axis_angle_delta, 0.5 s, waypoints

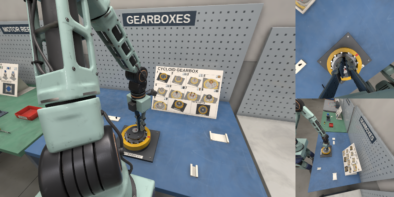R 389 40 99, 0 0 -100, -43 -90 0, 8. Base. Camera -72 -148 584, 80 25 -54, 28 -96 -3

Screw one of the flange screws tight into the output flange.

position: 0.0 0.0 0.0; rotation: 0.00 0.00 -1.00 19.7; gripper: 0.0
base: 0.0 0.0 0.0
